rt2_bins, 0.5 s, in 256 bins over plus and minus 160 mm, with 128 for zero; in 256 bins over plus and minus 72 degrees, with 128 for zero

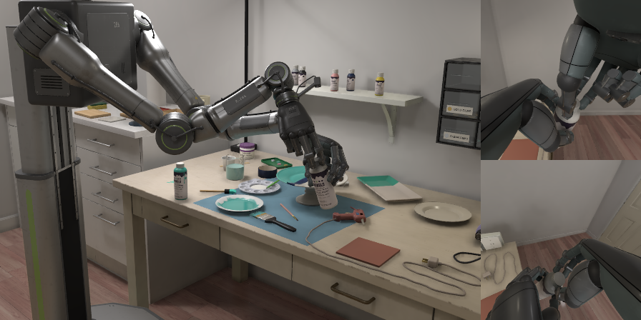R 793 -119 308, 32 13 -94, 27 -96 -4, 22, tips 9 35 147, 32 75 149, 6 75 149, -12 52 67, -26 50 60. L 817 -110 252, 9 -66 -74, -94 20 -29, 40, tips 19 -22 149, 28 -79 150, 6 -80 150, -12 -51 66, -26 -50 60. Camera 945 -1460 682, -25 93 -27, 97 26 0

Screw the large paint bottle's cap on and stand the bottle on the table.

0 128 128 128 128 128 128 155 133 120 129 125 138 128 129 137 128 128 127 134 129 126 134 128 128 128 128 128 128 200 128 128 128 128 128 128 128 127 129 128 128 128 128 128 128
